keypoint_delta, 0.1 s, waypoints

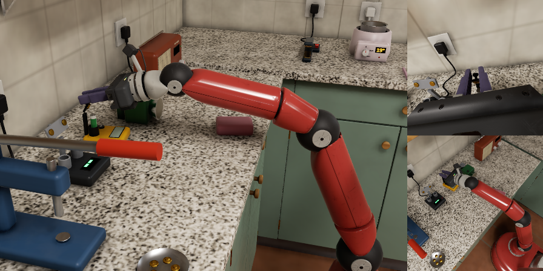R -269 395 975, -96 25 11, 11 0 99, 17. Camera 1415, 1 45 89, 100 -2 0

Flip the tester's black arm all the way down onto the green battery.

R505501499500500501500501501
